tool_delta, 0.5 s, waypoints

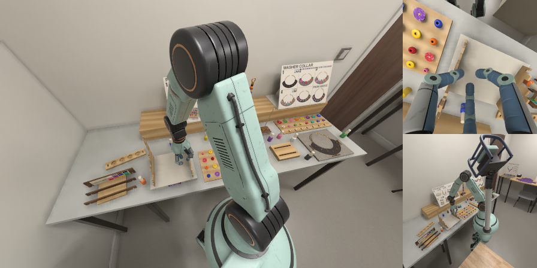R -96 629 371, 4 99 -11, -99 3 -13, 26, tips 0 -21 147, 18 11 146, -18 10 146. Base. Head -43 49. Camera 1557, 0 75 66, 100 0 0

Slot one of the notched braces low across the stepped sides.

R544656485497495559501t500500500i500500500m500500500 B500500500 E501500
